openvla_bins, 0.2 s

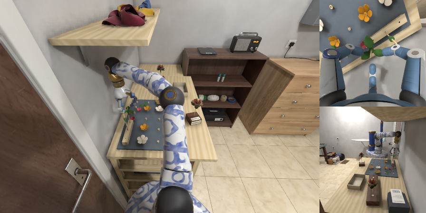R -194 9 751, 8 79 61, -92 30 -26, 46, tips 0 -31 133, 27 15 132, -27 15 132. Base. Camera 1504, 0 -76 -65

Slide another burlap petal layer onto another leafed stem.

129 119 122 129 127 129 82 128 128 128 128 128 128 128 128 128 128 128 128
